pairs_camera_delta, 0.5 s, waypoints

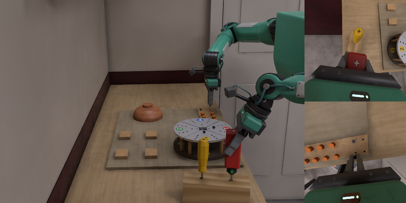R 278 2 1745, 1 95 32, 0 -32 95, 10. L 218 129 1031, -47 80 37, 19 -31 93, 42. Base. Camera 635, -2 -95 -32

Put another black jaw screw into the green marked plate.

R: position x=-35 y=-20 z=-113 grip=-10 | L: position x=+0 y=+0 z=+0 rotation rx=+0.3 ry=+0.0 rz=-0.1 grip=-10 | base forward=+0 left=+0 turn_left=+0.0
